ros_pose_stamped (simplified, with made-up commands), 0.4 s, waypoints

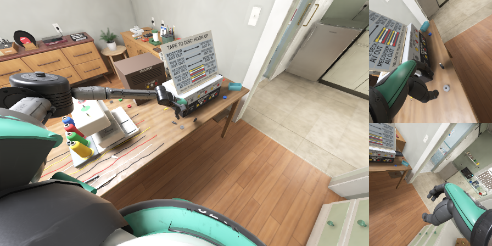R 314 -398 545, 14 0 -99, 99 0 14, 44, tips 16 17 125, 24 76 125, 6 76 125, -10 40 66, -21 39 59. L 546 218 124, 0 0 -100, -95 33 0, 43, tips 15 -18 124, 23 -76 126, 7 -75 126, -10 -40 66, -21 -39 59. Base. Head 20 48. Camera 93 27 643, 59 23 -77, 34 -94 -2
right_pose: {position: {x: 0.3141, y: -0.3979, z: 0.5446}, orientation: {x: 0.704, y: 0.707, z: 0.048, w: 0.052}}
right_gripper: {position: 0.0436}
right_thumb: {thumb_x: 0.0155, thumb_y: 0.0175, thumb_z: 0.1245}
right_index: {index_x: 0.0242, index_y: 0.0762, index_z: 0.1252}
right_middle: {middle_x: 0.0065, middle_y: 0.0760, middle_z: 0.1247}
right_ring: {ring_x: -0.0102, ring_y: 0.0404, ring_z: 0.0661}
right_little: {little_x: -0.0211, little_y: 0.0391, little_z: 0.0593}
left_pose: {position: {x: 0.5461, y: 0.2178, z: 0.1239}, orientation: {x: -0.581, y: 0.814, z: 0.003, w: 0.000}}
left_gripper: {position: 0.0427}
left_thumb: {thumb_x: 0.0149, thumb_y: -0.0178, thumb_z: 0.1244}
left_index: {index_x: 0.0234, index_y: -0.0757, index_z: 0.1255}
left_middle: {middle_x: 0.0066, middle_y: -0.0753, middle_z: 0.1256}
left_ring: {ring_x: -0.0097, ring_y: -0.0401, ring_z: 0.0659}
left_little: {little_x: -0.0211, little_y: -0.0392, little_z: 0.0593}
base: {forward: 0.0000, left: 0.0000, turn_left: 0.000}
head: {pan: 0.349, tilt: 0.838}

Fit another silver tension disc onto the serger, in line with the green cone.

right_pose: {position: {x: 0.3142, y: -0.3979, z: 0.5443}, orientation: {x: 0.704, y: 0.707, z: 0.048, w: 0.051}}
right_gripper: {position: 0.0440}
right_thumb: {thumb_x: 0.0155, thumb_y: 0.0173, thumb_z: 0.1245}
right_index: {index_x: 0.0242, index_y: 0.0763, index_z: 0.1252}
right_middle: {middle_x: 0.0064, middle_y: 0.0755, middle_z: 0.1247}
right_ring: {ring_x: -0.0103, ring_y: 0.0405, ring_z: 0.0654}
right_little: {little_x: -0.0206, little_y: 0.0389, little_z: 0.0591}
left_pose: {position: {x: 0.5447, y: 0.2172, z: 0.0438}, orientation: {x: -0.581, y: 0.814, z: 0.002, w: 0.001}}
left_gripper: {position: 0.0428}
left_thumb: {thumb_x: 0.0145, thumb_y: -0.0185, thumb_z: 0.1244}
left_index: {index_x: 0.0234, index_y: -0.0742, index_z: 0.1255}
left_middle: {middle_x: 0.0066, middle_y: -0.0749, middle_z: 0.1256}
left_ring: {ring_x: -0.0098, ring_y: -0.0401, ring_z: 0.0654}
left_little: {little_x: -0.0209, little_y: -0.0392, little_z: 0.0594}
